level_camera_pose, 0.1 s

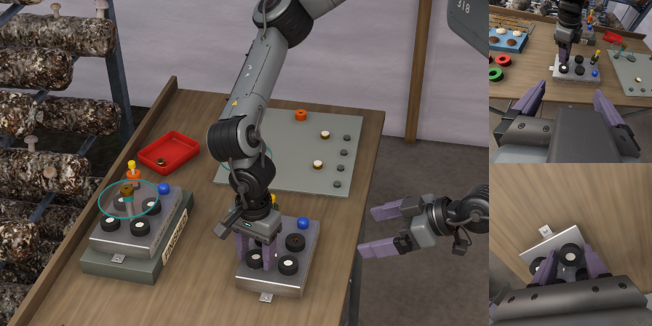R -25 1053 1054, -1 100 0, -84 -1 54, 51. L 195 949 1005, -81 50 30, 35 0 94, 94. Base. Camera 1111, -3 61 79, 100 5 0
R494763514499600500416499554051 L549737501419550530535500594094 B500500500

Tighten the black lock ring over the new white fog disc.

R494763513500600500401500511051
